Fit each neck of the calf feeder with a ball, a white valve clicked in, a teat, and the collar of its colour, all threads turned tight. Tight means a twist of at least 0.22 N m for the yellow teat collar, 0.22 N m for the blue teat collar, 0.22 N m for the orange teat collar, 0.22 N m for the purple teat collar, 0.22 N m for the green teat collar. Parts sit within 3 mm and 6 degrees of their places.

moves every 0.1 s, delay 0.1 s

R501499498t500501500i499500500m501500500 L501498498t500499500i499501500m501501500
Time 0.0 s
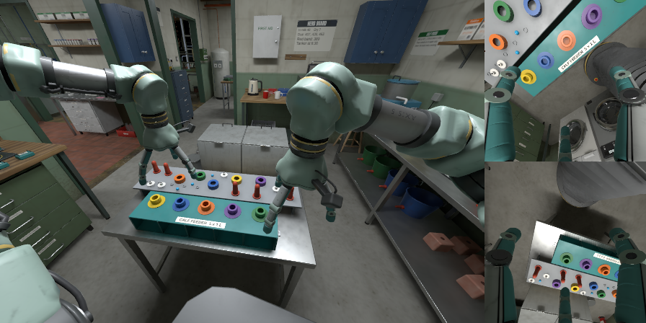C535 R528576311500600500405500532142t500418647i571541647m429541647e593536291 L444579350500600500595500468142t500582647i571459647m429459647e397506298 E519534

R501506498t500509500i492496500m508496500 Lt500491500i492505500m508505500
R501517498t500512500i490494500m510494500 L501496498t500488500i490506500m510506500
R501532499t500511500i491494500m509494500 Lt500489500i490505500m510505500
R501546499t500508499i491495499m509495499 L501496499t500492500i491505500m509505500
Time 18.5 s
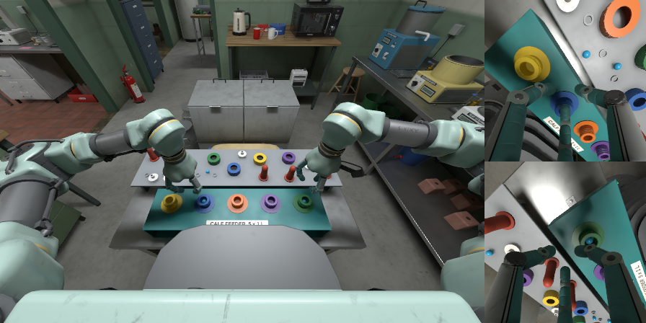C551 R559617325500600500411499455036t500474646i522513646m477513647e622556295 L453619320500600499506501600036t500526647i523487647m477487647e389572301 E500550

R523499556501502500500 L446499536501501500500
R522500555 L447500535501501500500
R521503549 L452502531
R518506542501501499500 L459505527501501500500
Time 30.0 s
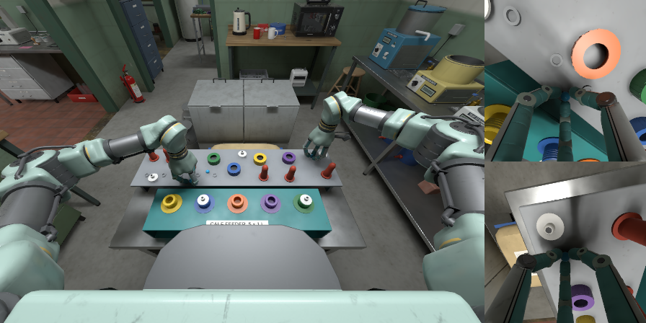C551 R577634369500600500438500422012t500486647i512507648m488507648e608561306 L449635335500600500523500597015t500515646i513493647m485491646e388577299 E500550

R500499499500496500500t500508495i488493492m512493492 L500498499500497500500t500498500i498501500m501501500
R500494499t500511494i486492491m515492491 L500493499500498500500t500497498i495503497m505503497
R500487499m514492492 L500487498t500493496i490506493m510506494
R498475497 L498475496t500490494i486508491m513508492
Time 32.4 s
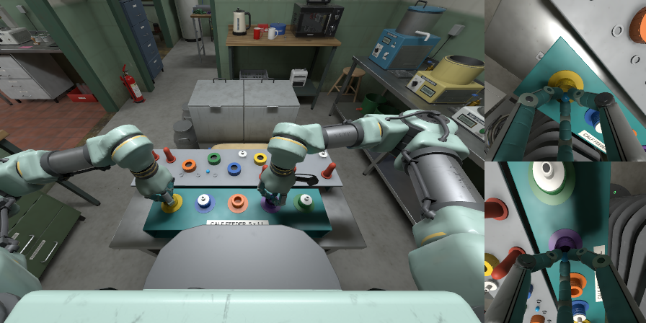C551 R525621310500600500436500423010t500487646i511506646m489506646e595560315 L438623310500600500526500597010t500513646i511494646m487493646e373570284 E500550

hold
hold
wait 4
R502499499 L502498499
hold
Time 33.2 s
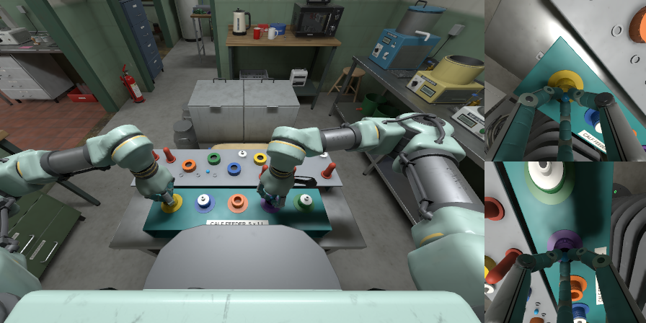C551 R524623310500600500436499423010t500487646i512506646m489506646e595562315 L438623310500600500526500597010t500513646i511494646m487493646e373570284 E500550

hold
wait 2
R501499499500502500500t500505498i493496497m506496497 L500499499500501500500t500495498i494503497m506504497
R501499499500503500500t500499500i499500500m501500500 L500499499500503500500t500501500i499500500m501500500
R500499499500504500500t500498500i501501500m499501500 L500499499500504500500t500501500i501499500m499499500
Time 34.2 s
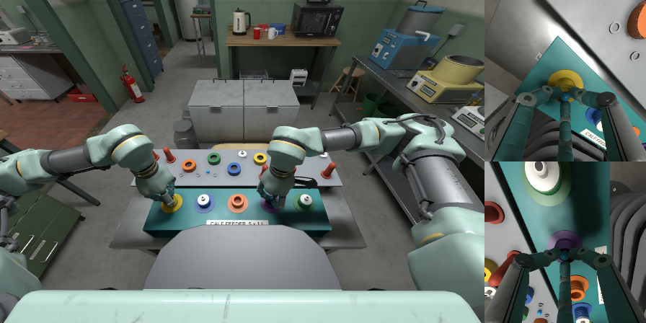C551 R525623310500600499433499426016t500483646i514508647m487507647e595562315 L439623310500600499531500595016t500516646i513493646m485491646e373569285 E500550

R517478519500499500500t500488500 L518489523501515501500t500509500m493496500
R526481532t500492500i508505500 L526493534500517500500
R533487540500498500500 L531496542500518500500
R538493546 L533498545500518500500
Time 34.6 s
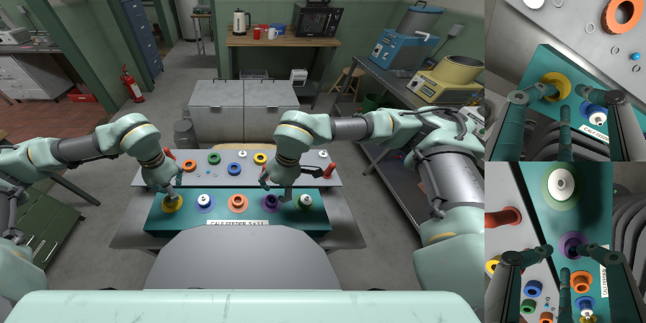C551 R529616316500600500433500426044t500469646i526515647m474515647e599556313 L443619317500600500546500589036t500527646i522487646m477487646e379566292 E500550

R538496546501498500500 L534498547501518500500
R535497543 L534500546500518500500
R530498537 L533502545501518500500e541499530
R523499527500499500500 L529507540501518500500
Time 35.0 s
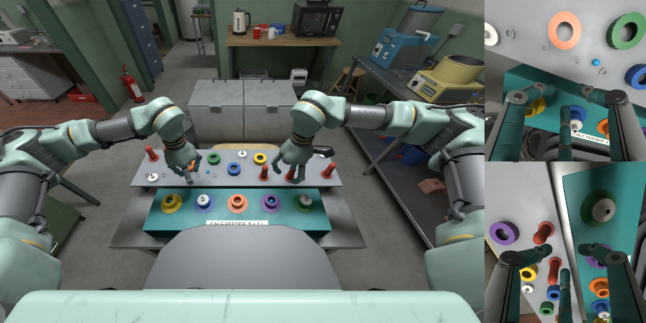C551 R540615330500600499435499424047t500468646i527516647m473515647e607553308 L453619331500600500561500579038t500527646i523487646m476486646e390564303 E500550

R516499519 L524511533501517500500
R509499510 L516514521500515500500
R503498504501499499500 L509513512501512499500
L503509504501508499500
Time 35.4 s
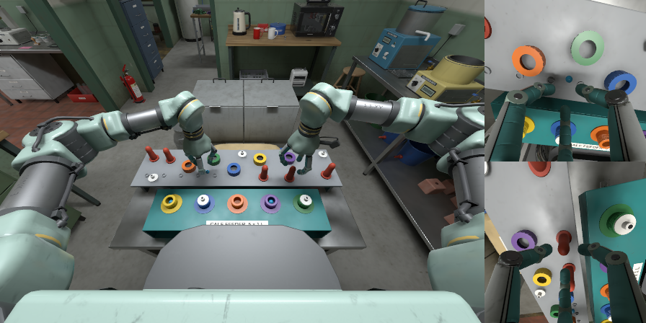C551 R547615340499600499435499424047t500468646i527516647m473515647e609552306 L463623345499600499578501563038t500527646i523487646m476486646e401565311 E500550

R499498499
hold
hold
hold
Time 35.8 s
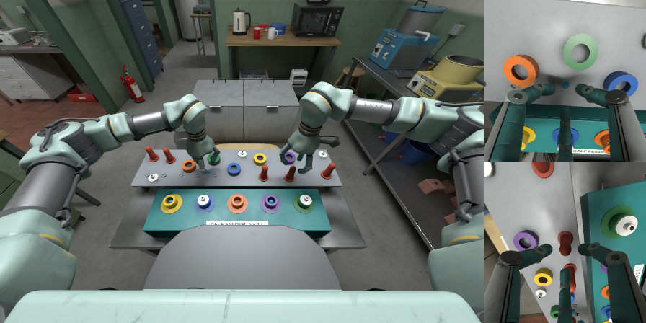C551 R548615340500600500436500423047t500468646i527516647m473515647e609552306 L464626346500600500582500557038t500527646i523487646m476486646e402566311 E500550

hold
hold
R498499498
L499499499
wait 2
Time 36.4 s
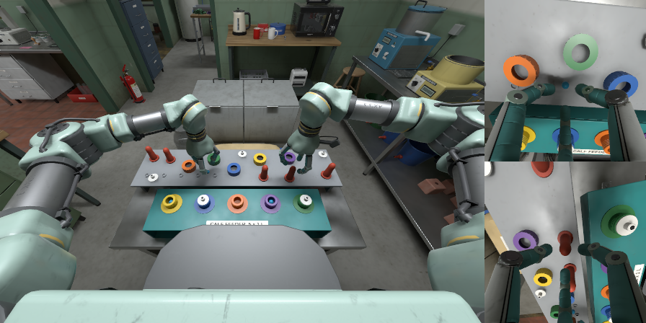C551 R547615340500600500436500423047t500468646i527516647m473515647e609552306 L464626346500600500582500557038t500527646i523487646m476486646e402566311 E500550

hold
R500510499t500504500i496498500m504498500 L500507499t500497500i497501500m503502500
R500521499t500505500 L500515499t500496500i496502500m504502500
R500528499i496498500m504498500 L500521499
R500527499t500505500i496497500m504498500 L500520499t500496500i496502500m504502500
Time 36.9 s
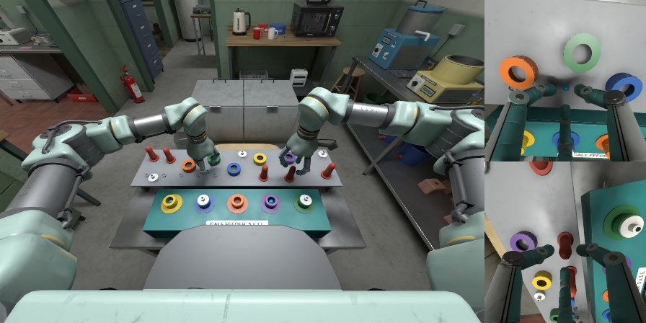C551 R547619340500600500436500423040t500472646i524514647m476514647e609554306 L464629346500600500582500557032t500524646i521488646m479488646e402568311 E500550

R500521499t500504500i496497500m504498500 L500515499t500496500i496502500m504502500
R500515498t500505500i496497500m504498500 L500511499t500496500i496502500m504502500
R499508498500501500500t500505500i495498500m504497500 L500506499500499500500t500496500i496502500m504502500
R499503499500503500500t500504500i495498500m504497500 L500502499500498500500t500496500i496502500m504502500
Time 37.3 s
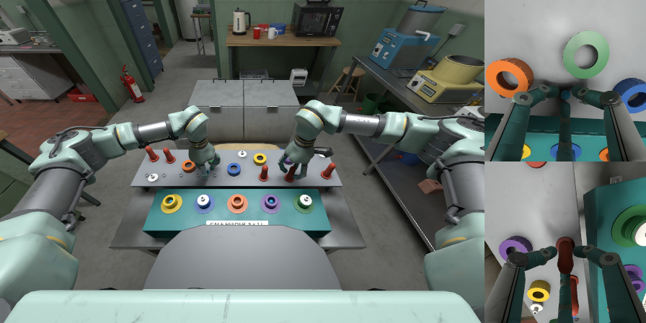C551 R547626340500600500436500423031t500477646i520511647m480512647e608559306 L464634346500600500582500557024t500520646i517490646m483490646e403571310 E500550

R500500499500504500500t500505500i495498500m504497500 L500500499500497500500t500496500i496502500m504502500
R500499499500504500500t500505500i495497500m505498500 L500499499500496500500t500496500i496503500m504503500
R500499499501503500500t500499500i500499500m505498500 L500499499500496500500t500496500i496503500m504503500
R500498499501503500500t500502499i496497498m504498498 L500498499500497500500t500501500i496503500m500501500
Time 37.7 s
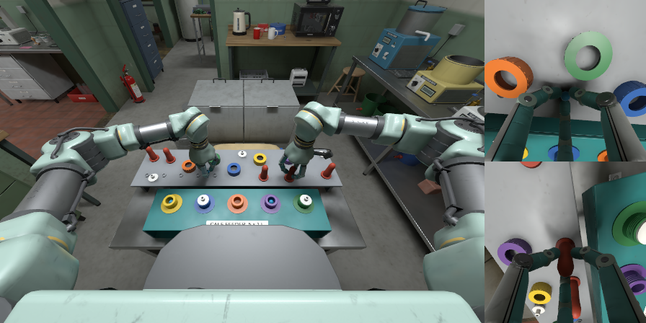C551 R547627340500600500433500426020t500482647i516510647m484509647e608560306 L464635346500600500580500560014t500515646i512493647m487492647e403572310 E500550

R500494499t500507497i490495495m508495495 L499493499500498500500t500497498i496503497m505503497
R500487498t500509496i488495494m508495495 L500487498t500493496i491505494m510506494
R500475497i489495495 L502477496
R501464493500499500500i490495495m508495496 L507469490500501500500m509504495
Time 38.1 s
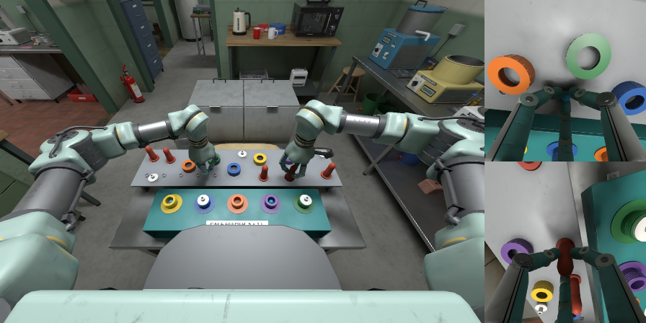C551 R547626340500600500431500427018t500483646i515509647m485508646e609559306 L464634346500600500578500562011t500515646i511494646m488493646e403571310 E500550

R503456482500498500500 L517466479t500493497
R505454468t500506497 L527469467500502500500
R508465453500498500500 L536477457m508505496
R510478444499497500500 L540485453500502500500e524503511
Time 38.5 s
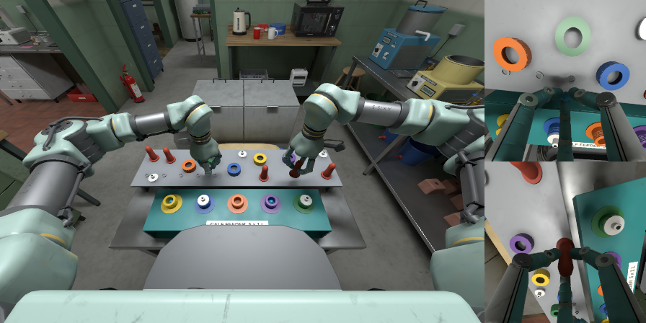C551 R549611334500600501432501426018t500483646i514509646m485508646e612552304 L470623339500600500579500561011t500514646i511494646m488493646e404566312 E500550

R511490443499497500500t500507497i490494495m509493495 L542492451e531509512
R510495449t500508497i488493494m511493494 L542496451500502500500
R507498460499498500500t500509496i487493493m512492493e515500486 L541498451
R505499472t500506498i492496496m508495496e510498490 L539500453
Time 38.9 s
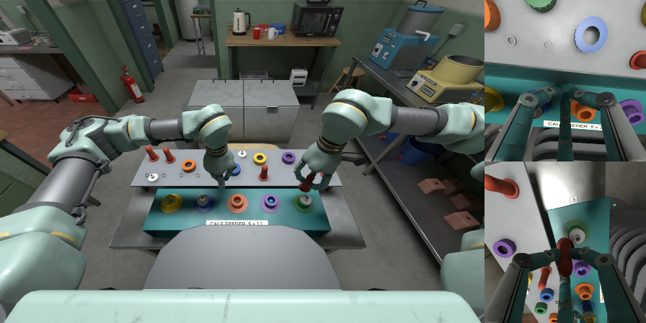C551 R552608316500600500435500424017t500483646i514508646m486508646e619549298 L484620323500600500580500559011t500514646i511494646m488493646e413567316 E500550

R502499484 L532503461499501500500
L523507471499502500500
Rt500506497 L512508484
L504508492
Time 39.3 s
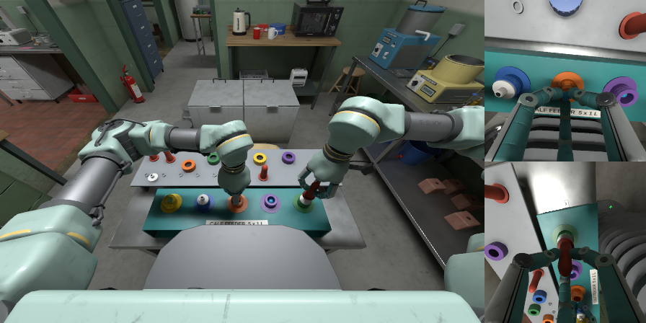C551 R553608311500600500435500424017t500483646i514508646m486508646e621549295 L494621312500600500581500558011t500514646i511494646m488493646e425570320 E500550

L500505497
hold
hold
hold
R499504499 L500499499501499500500t500495498i494503497m507504497
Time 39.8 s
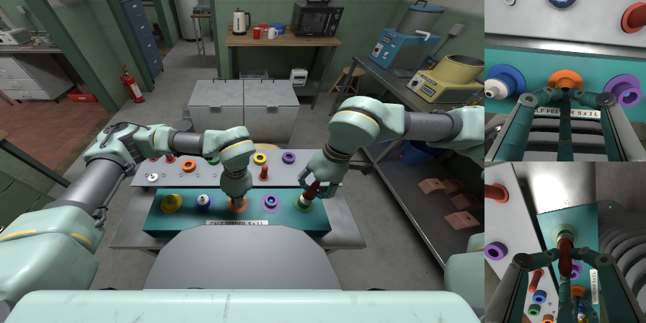C551 R553608311500600499436500424017t500483646i514508646m486508646e621548295 L496623310500600500582500558011t500514646i511494646m488493646e427572319 E500550

R498509499 L499499499501498500500t500498499i498501499m502501499
R498513499 L499499499500497500500t500501500i501500500m499500500
R498512498 L499498499500494500500t500502500i502499500m498499500
R499510499 L498493501500484500500t500503500i503498500m497498500
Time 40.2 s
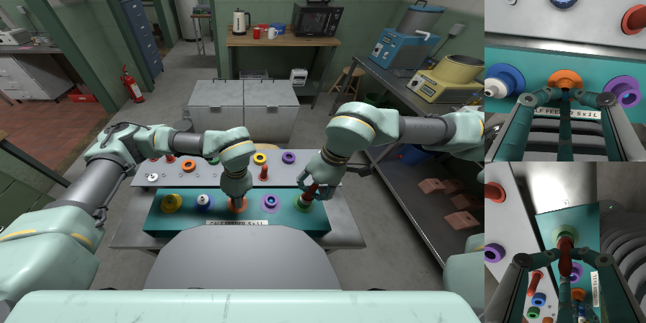C551 R553611311500600499435499424017t500483646i514508646m486508646e621550295 L496623310500600500580500560013t500516646i512493646m487493646e427572319 E500550

R499508499 L496488505500472500500t500504500i503498500m496498500
R499508498i491496496m508494496 L491487516500456500500t500512500i511493500m489494500
R500509498500500500500t500508497i490495496m509493495 L484490528500444500500t500520500i518490500m483490500e483500496
R499505499t500507497i491496495m508494495 L478494541500436500500t500525500i523487500m478487500e476499494
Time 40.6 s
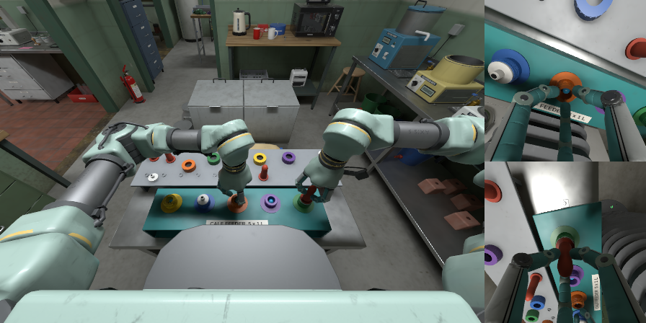C551 R553614311500600500435500424018t500483646i514508646m485508646e621552296 L494620314500600500554500584030t500524646i519489646m480489646e426573319 E500550

Ri491496496m508495496 L473496549500434500500t500524500i523487500m478487500e476496494
Rt500508497i490494495m509494495 L471498553500433500500i516491500e477496494
Rt500509496i488493494m511493494 L470499554501433500500e482497495
Rt500510495i487493493m512492493 L470499555501433500500e485495496
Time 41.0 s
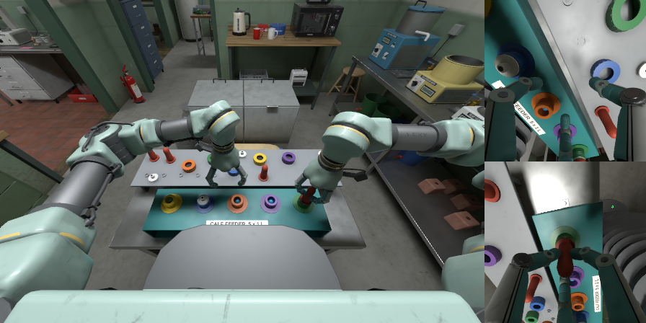C551 R553615311500600500435500424018t500483646i514509646m485508646e621553295 L486619330500600499480501598084t500551646i543475646m457475647e419572317 E500550

L470499555501433500500e491495498
Rt500510496 L471499555501434500500e496494500
L471501553500434500500e500496501
L474506548500433501500e503498501
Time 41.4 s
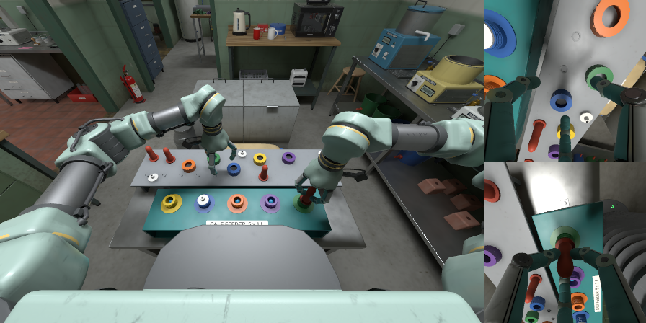C551 R553615311500600500435500424018t500483646i514509646m485508646e621553295 L476620349500600500416500555087t500552646i545474646m455474646e414571316 E500550

L478510540500434501500e506499502
L485513527501442501500e506504501
L490513515501453500500e504507500
L495510506501470500500e503507500
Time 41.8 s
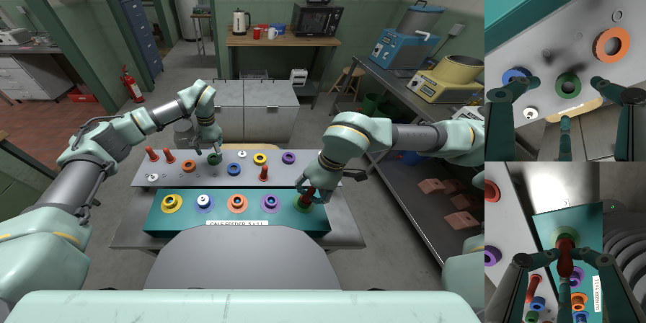C551 R553615311500600500435500424018t500483646i514509646m485508646e621553295 L469623361500600499400500492087t500552646i545474646m455474646e415570316 E500550

hold
hold
hold
hold
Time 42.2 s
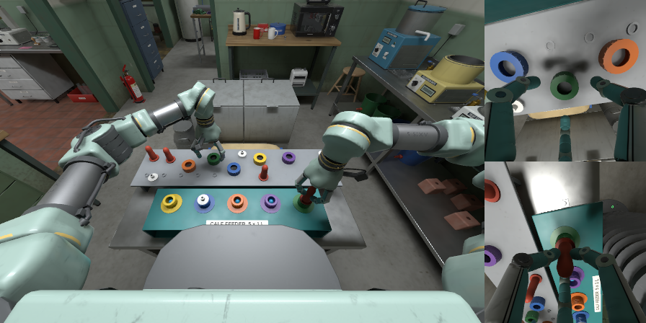C551 R553615311500600500435500424018t500483646i514509646m485508646e621553295 L468625363500600500406500466087t500552646i545474646m455474646e415572316 E500550

R499500499500498500500t500508497i491494496m509495496 L500507499t500495500i496502500m504502500
R499500499500497500500t500503499i497498499m503498499 L500516499t500488500i489506500m511506500
R499500499500496500500t500499500i501500500m499500500 L500521499t500488500
R499499499500497500500t500498500i502501500m498501500 L500520499t500488500i490506500m510506500
R499493499500498500500t500497500i503501500m497502500 L500515499t500499500i498501500m502501500
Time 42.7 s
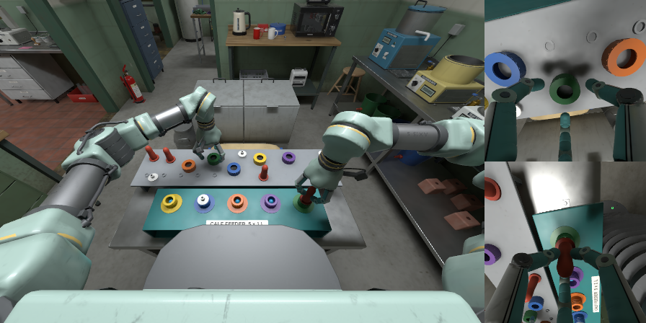C551 R553615311500600500437500422020t500482646i515509646m484508646e621553295 L468629363500600500406500466069t500542646i537479646m463479647e416574316 E500550

R499484499t500496500i503502500m497502500 L500511498t500493499i491505498m509506498e503504500
R499469499t500493500i506503500m495504500 L499506499t500496500i496502500m504503500e502499501
R502460502t500495500 L499502499500502500500i496502500m504502500e501495501
R511463517500501500500 L499499499500503500500i498502500m502501500
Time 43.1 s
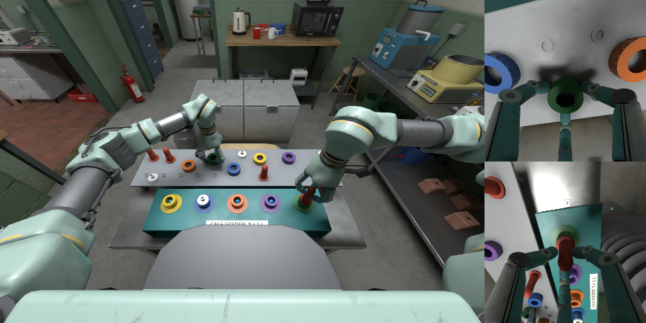C551 R553611310500600500439500421029t500477646i519511646m481510646e621550295 L468634363500600500406500466053t500535646i530483646m471483646e416576315 E500550

R522474535t500499500m498502500 L499499498500504500500t500492498i489507497m511506497
R530486549 L500500499500504500500t500485495i481511492m519511492
R535495555500501500500 L500499499t500484494i480512491m520512491
R536500557 L500493499500502500500
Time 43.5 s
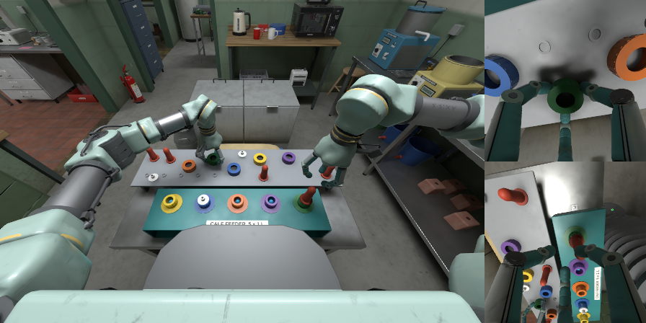C551 R559601320500600500438499421036t500474646i522513646m477513646e623544292 L468635363500600500405500470049t500533646i528484646m472484646e416575316 E500550

R536503557 L500486498t500485495i481511492
R536505557501501499500 L501473498
R535507557 L503462496
R535511556501501499500 L511450492
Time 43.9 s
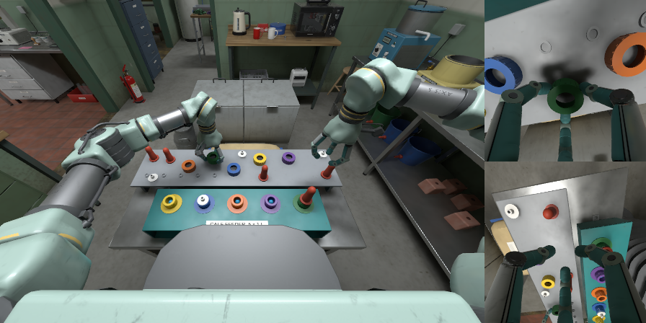C551 R571602340499600499437499422036t500474646i522513646m477513646e623544292 L468631363500600500404500472048t500533646i528484645m473485645e416573316 E500550

R535516555 L520444486500499500500
R533523553 L532446478
R530530549501501500500 L541452472500499500500
R524536538 L548462468
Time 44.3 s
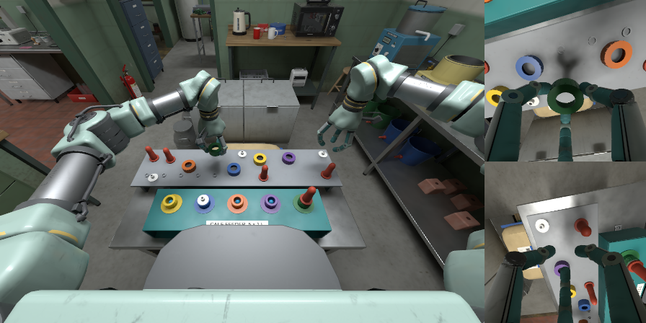C551 R581606357500600499437499423037t500474646i522513646m477513646e618546298 L473616360500600500404500471048t500533646i528484645m473485645e418563318 E500550

R517538527501501499500 L553470465
R509533515 L556479463
R503525507 L558485461500499500500
R500514502 L558490461
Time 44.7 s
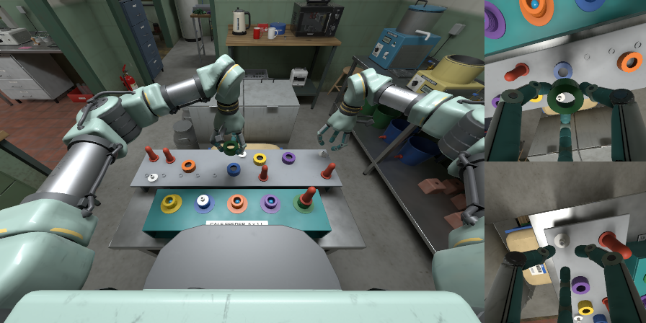C551 R590620370500600499436499423037t500474646i522513646m477513646e612552303 L492603348499600500405499470048t500533646i528484645m473485645e428557321 E500550

L558494461500499499500
L559496461500499499500
L559498461
L559499461
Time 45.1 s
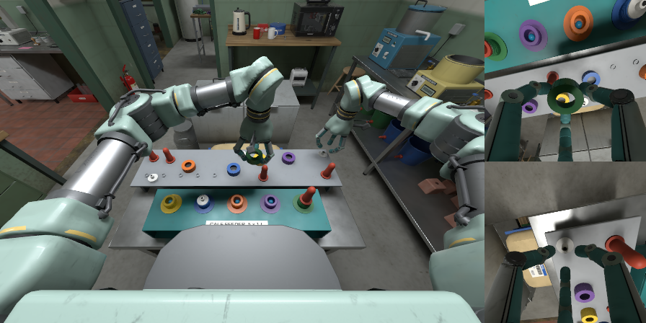C551 R590624371500600500436500423037t500474646i522513646m477513646e611555304 L512601336500600500405500469048t500533646i528484645m473485645e445557323 E500550

L559499461
L559499461500499500500i481512492m520510492
L558498462e559504485
L552498465
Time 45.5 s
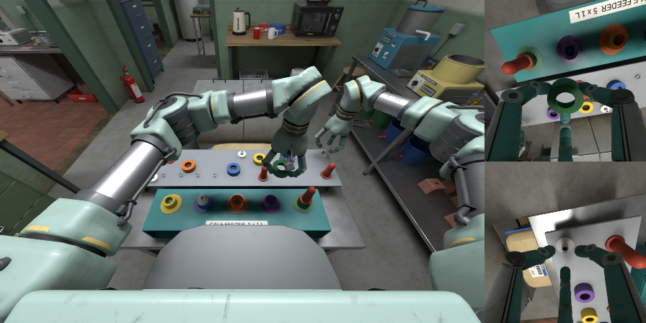C551 R590624371500600500436500423037t500474646i522513646m477513646e611555304 L530601325499600500405499469048t500533646i528484645m473485645e464557321 E500550

L545499469500499499500
L534499476
L524499483
L513498490
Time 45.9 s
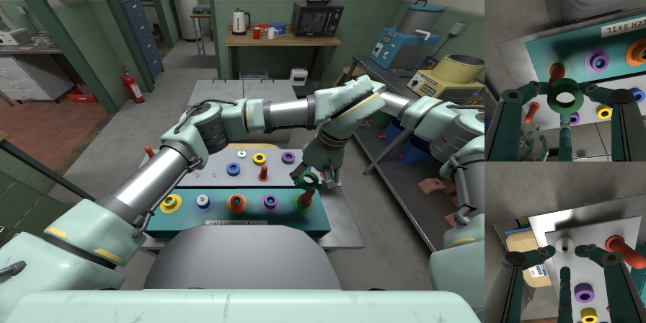C551 R590623372500600500436500423037t500474646i522513646m477513646e610555304 L549601313499600500405499467048t500533646i528484646m473484646e481558316 E500550

hold
hold
hold
hold
hold
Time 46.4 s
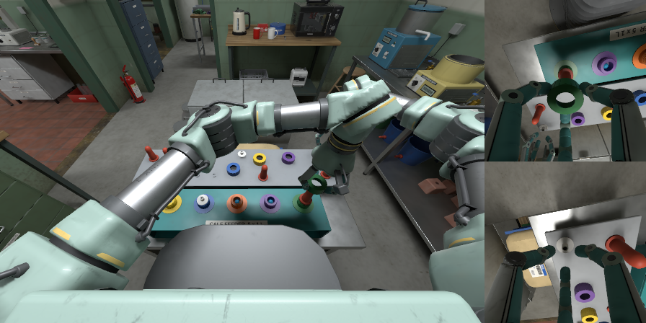C551 R590623372500600500436500423037t500474646i522513646m477513646e610555304 L553601311500600500406500467048t500533646i528484646m473484646e484558314 E500550

R499498498 L498499499
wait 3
L498504499
L498511498
L498521498
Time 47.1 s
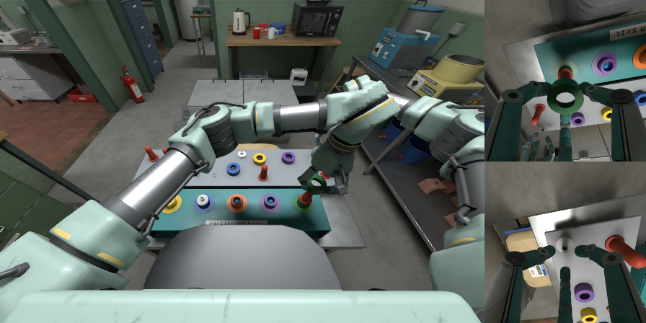C551 R590623371500600500436500423037t500474646i522513646m477513646e611555304 L553601311500600500405500467048t500533646i528484646m473484646e484558315 E500550

L498528498
L498532499
L498534499
L499532499
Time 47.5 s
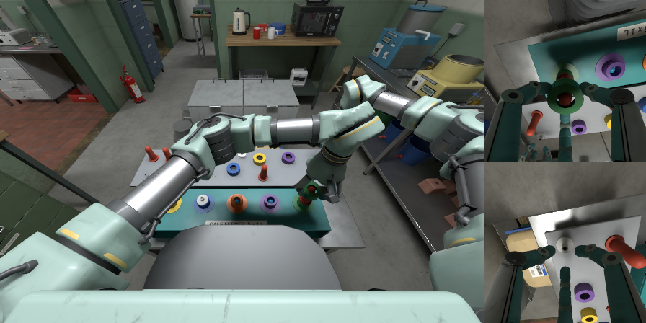C551 R590623371500600500436500423037t500474646i522513646m477513646e611555304 L552610310500600500405500467048t500533646i528484646m473484646e483564314 E500550

L499528499
L499522499
L499516499
L499511499
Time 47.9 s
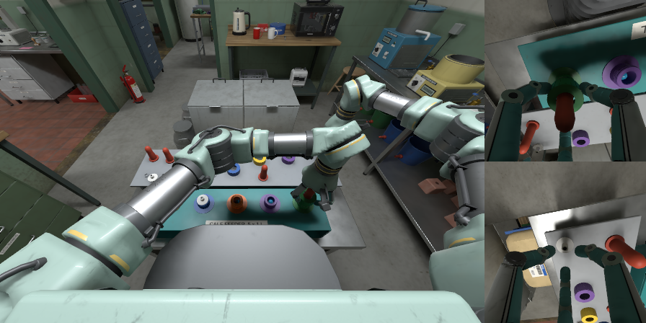C551 R590623371500600500436500423037t500474646i522513646m477513646e611555304 L552620311500600500405500467048t500533646i528484646m473484646e483572313 E500550

L499508499500502500500
L499504499500512500500
L498501498500524500500i480513491m518511492
L498501498500542500500
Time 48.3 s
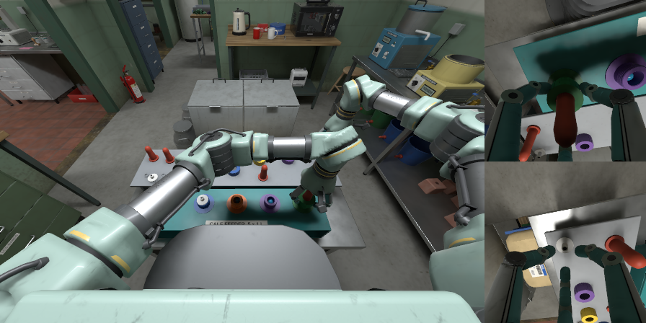C551 R590623372500600500436500423037t500474646i522513646m477513646e611555304 L553623311500600500403500474048t500533646i528483646m473484645e483574313 E500550

L498501498500556500500
L498501498500565500500e499487503
L498501498500568500500
L498501498500569500500
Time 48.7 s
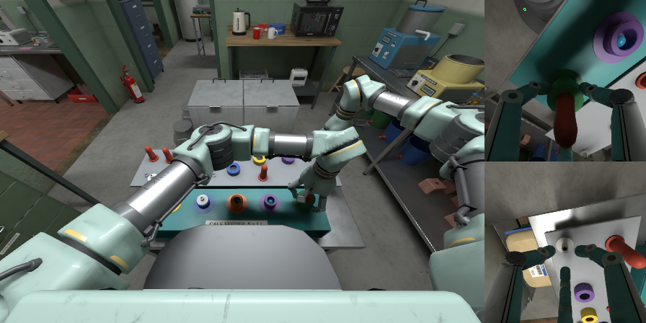C551 R590623372500600500436500423037t500474646i522513646m477513646e610555304 L553623310500600500404500526048t500533646i527483645m472485645e482569314 E500550

L497501498500570500500i482514492m520510492
L497501498500570500500
L497501498500570500500
L497501498500570500500
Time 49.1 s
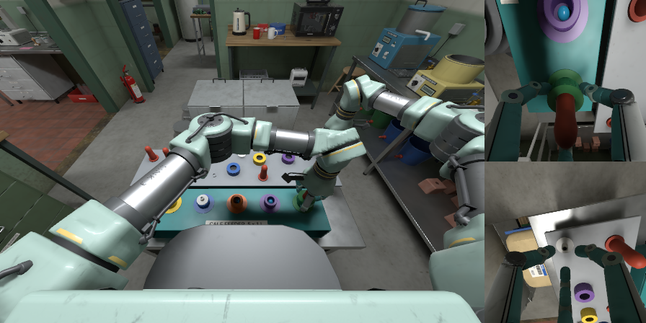C551 R589623372500600500436500423037t500474646i522513646m477513646e610555304 L553624310500600500461499592048t500533646i527483645m472485645e482563315 E500550

L497501498499570500500
L496501499499570500500e502490500
L496501499500570500500
L496501499500570500500
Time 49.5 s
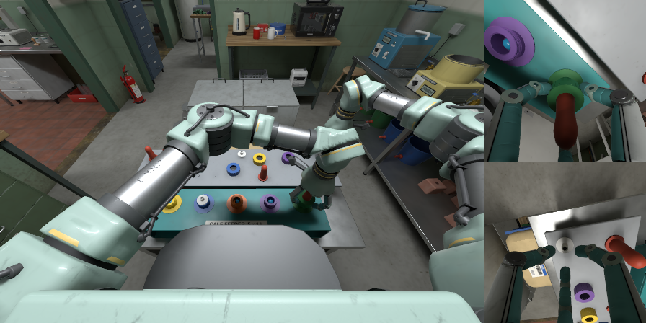C551 R589624372500600500436500423037t500474646i522513646m477513646e610555305 L552624310500600500540500592048t500533646i527484645m472485645e482558316 E500550

L496501499500569500500
L497501500500569500500i483514492m520508492
L497501500500569500500
L497501500500570500500
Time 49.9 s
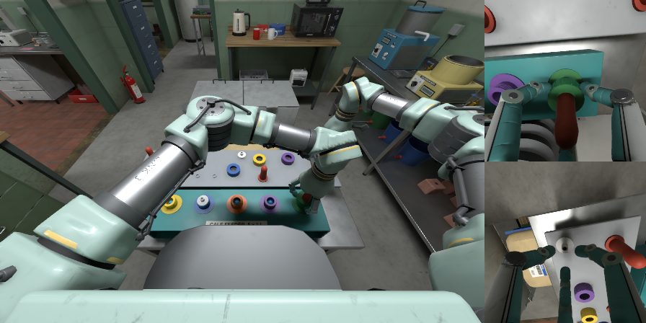C551 R589625372500600500436500423037t500474646i522513646m477513646e610555305 L552625310501600500594499535048t500534646i528484645m473485645e482554316 E500550

L497501500500570501500e503493498
L498501500500570501500
L498501500500570500500
R499497499 L498500500500570500500
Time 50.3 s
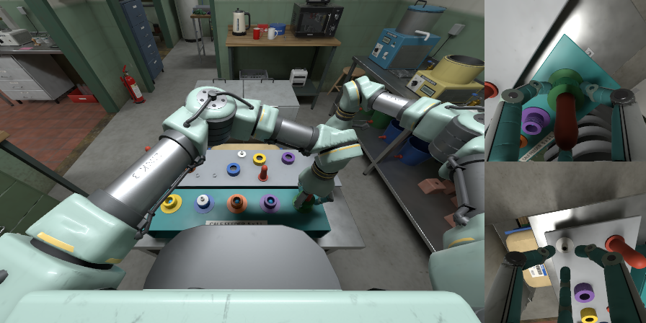C551 R589624372500600500436500423037t500474646i522513646m477513646e610555305 L552624311500600500594500466048t500534646i528485645m473485645e483549315 E500550

L498501500500570500500
L499501500501570500500
L499501500501570500500
L499501499501570500500
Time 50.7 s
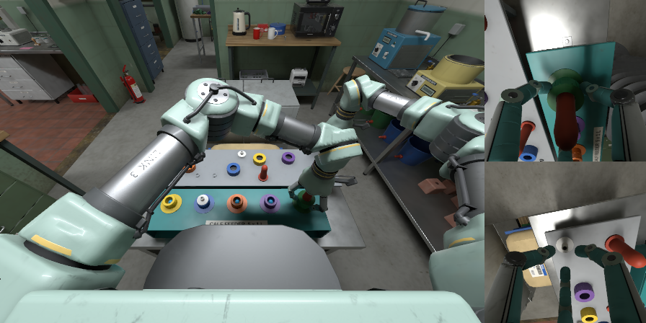C551 R590623372500600500436500423037t500474646i522513646m477513646e610555305 L552624311500600500531500405048t500534646i529485645m474485645e484545315 E500550

L499501499500569501500i480512492m518509493
L499501499500564501500
L499501499500556500500
L499500498500538500500
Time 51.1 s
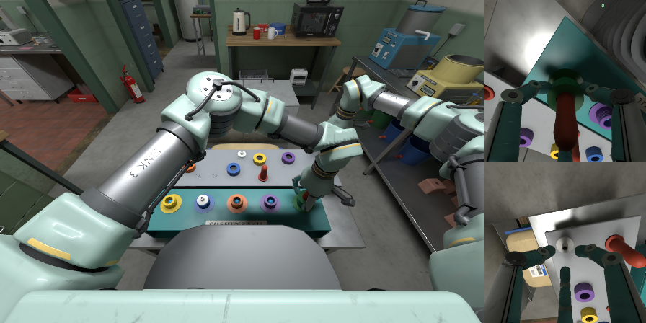C551 R590623372500600500436500423037t500474646i522513646m477513646e610555305 L552624311500600500463500407048t500533646i529484645m474485645e486542314 E500550

hold
hold
hold
L498500498501501500500
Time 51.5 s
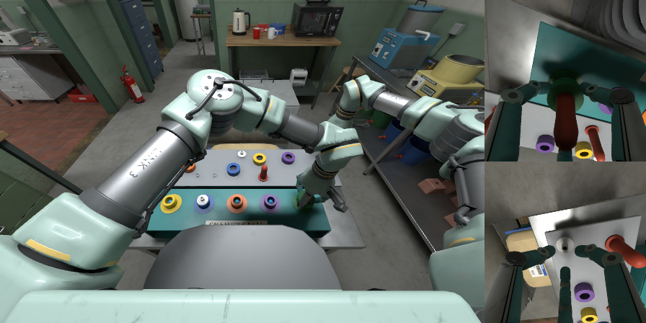C551 R590623372500600500436500423037t500474646i522513646m477513646e610555304 L552624311500600499435499424048t500533646i528484645m474485645e486541313 E500550

hold
hold
hold
R499507499t500504500i496498500m503498500 L498501499500501500500t500492498i490507497m509505497
R499515499 L498501499500503500500t500501500i499500500m501500500
